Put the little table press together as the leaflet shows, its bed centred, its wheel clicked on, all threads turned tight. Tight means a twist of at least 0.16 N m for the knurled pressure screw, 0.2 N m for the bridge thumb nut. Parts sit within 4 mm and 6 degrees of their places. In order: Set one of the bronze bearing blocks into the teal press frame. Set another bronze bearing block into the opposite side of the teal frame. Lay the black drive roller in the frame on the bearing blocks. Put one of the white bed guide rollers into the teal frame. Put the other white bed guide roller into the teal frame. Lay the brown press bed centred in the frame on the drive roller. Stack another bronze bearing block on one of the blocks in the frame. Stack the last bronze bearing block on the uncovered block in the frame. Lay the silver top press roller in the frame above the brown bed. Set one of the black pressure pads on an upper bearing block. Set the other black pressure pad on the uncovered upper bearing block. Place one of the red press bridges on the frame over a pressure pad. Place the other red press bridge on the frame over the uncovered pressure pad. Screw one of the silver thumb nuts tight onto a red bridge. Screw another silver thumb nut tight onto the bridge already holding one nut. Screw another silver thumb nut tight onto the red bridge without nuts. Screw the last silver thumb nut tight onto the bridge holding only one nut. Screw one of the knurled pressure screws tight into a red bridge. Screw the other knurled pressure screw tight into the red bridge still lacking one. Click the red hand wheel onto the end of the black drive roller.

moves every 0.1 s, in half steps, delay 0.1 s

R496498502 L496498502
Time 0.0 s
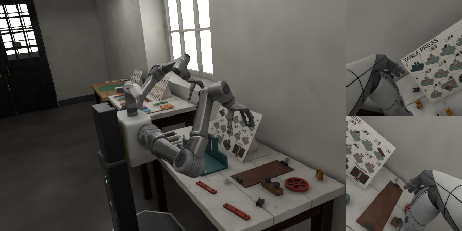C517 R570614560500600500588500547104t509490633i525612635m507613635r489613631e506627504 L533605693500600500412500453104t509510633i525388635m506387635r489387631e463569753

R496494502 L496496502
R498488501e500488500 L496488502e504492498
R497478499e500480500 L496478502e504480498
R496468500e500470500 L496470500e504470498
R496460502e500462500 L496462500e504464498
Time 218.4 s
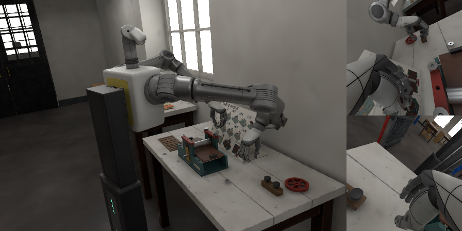C517 R590663563499600501415500447038t514524634i525578635m507578635r488578631e586568513 L560636639499600500421499562018t516466634i526432636m506433635r489436632e487534699

R508510483 L507488481t500484495
L500494496499498498500t500484495
R498498501 Lt500484495
R496498502499498498500 L496498500t500484495
Lt500484495
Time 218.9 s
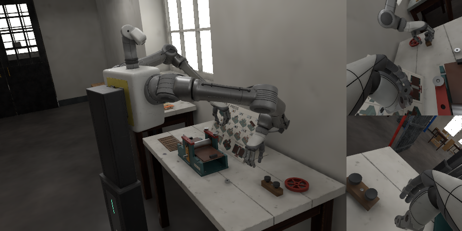C517 R592664561500600500418500443038t514524634i525578635m507578635r488578631e586568513 L561635636500600499420500560018t516466634i526432636m506433635r489436632e489531696

Lt500484495
Lt500484495
Lt500484495
R496496502 Lt500484495
R495496503 Lt500484495i498512496
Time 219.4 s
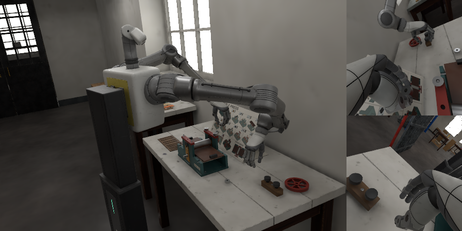C517 R591664560500600500418500442038t514524634i525578635m507578635r488578631e586568513 L561635636500600499420500560018t516466634i526432636m506433635r489436632e489531696

L496498500t500484495
Lt500484495
Lt500484495
Lt500484495
Lt500484495 B497502500
Lt500484495 B489507500
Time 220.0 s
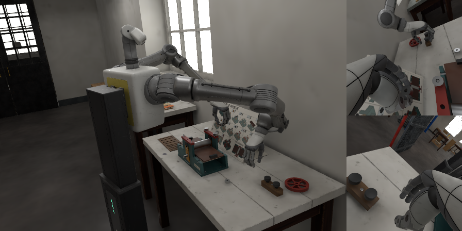C517 R591665561500600500418500442038t514524634i525578635m507578635r488578631e585568513 L561635636500600499420500560018t516466634i525432636m506433635r489436632e489531696

L494496501t500484495 B478513500
Lt500484495 B468520501
Lt500484495 B459526501
Lt500484495 B452530501
Lt500484495 B449532501
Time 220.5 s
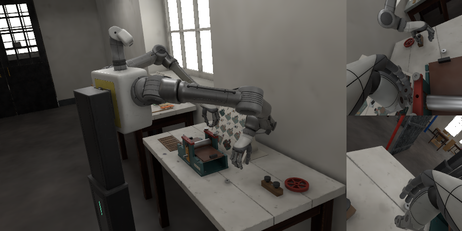C517 R569664559500600500418500442038t514524634i525578635m507578635r488578631e564568511 L538635634500600499420500560018t516466634i525432636m506433635r489436632e466530694

Lt500484495 B449532501
Lt499484495 B451531500
Lt499484495 B455528501
Lt499484495 B462523501
Lt499484495 B472517501
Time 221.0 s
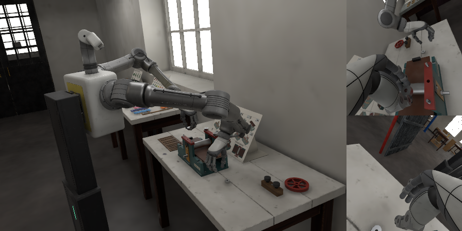C517 R539664556500600500419500442038t514524634i525578635m507578635r488578631e534568508 L508635631500600500420500560018t516466634i525432635m506433635r489436632e437532690

Lt499484495 B482511500
Lt499484495
Lt499484495
Lt499484495
Lt499484495
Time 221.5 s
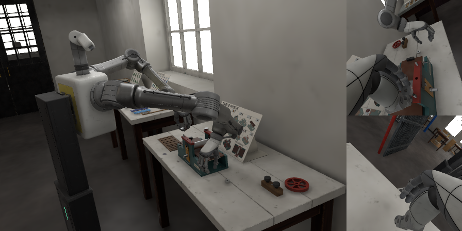C517 R535665555500600500419500442038t514524634i525578635m507578635r488578631e529568508 L504635631499600499420500560018t516466634i525432635m506433635r489436632e431532690

Lt499484495
Lt499484495
Lt499484495
L498500501t499484495
Lt499484495
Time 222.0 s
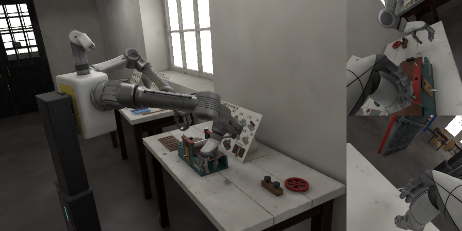C517 R534664555500600500419500442038t514524634i525578635m507578635r488578631e529568508 L503635630500600500420500560018t516466634i525432635m506433635r489436632e431531690

Lt499484495
Lt499485495
L496498495t499485495
L499502494t499484495
L500514496t499484495
